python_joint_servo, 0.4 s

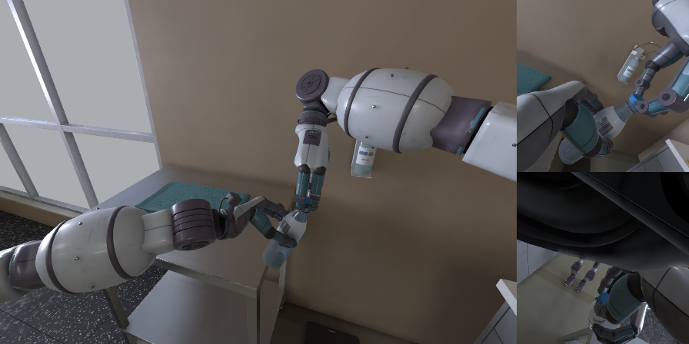R joints 123 13 -89 72 132 -112 -111, 666 61 277, 0 0 -100, -100 0 0, 20, tips 22 37 152, 30 75 153, 6 80 154. L joints 67 63 -51 131 37 -42 109, 660 104 177, 22 -82 -53, -97 -26 1, 53, tips 21 -20 153, 30 -92 154, 6 -93 155. Torso joints 472. Camera 208 30 564, 85 30 -44, 33 -94 0
right.servo_j([2.150, 0.219, -1.558, 1.260, 2.305, -1.952, -1.943])
right.gripper.move(0.020)
right.move_thumb(0.022, 0.037, 0.152)
right.move_index(0.030, 0.075, 0.153)
right.move_middle(0.006, 0.080, 0.154)
left.servo_j([1.171, 1.102, -0.885, 2.285, 0.648, -0.742, 1.903])
left.gripper.move(0.053)
left.move_thumb(0.021, -0.020, 0.153)
left.move_index(0.030, -0.092, 0.154)
left.move_middle(0.006, -0.093, 0.155)
torso.move(0.472)

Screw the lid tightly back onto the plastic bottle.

right.servo_j([2.152, 0.224, -1.561, 1.262, 2.305, -1.952, -1.948])
right.gripper.move(0.005)
right.move_thumb(0.023, 0.053, 0.147)
right.move_index(0.029, 0.068, 0.151)
right.move_middle(0.007, 0.070, 0.150)
left.servo_j([1.067, 1.070, -0.834, 2.265, 0.535, -0.616, 2.005])
left.gripper.move(0.038)
left.move_thumb(0.022, -0.039, 0.150)
left.move_index(0.030, -0.080, 0.152)
left.move_middle(0.006, -0.087, 0.153)
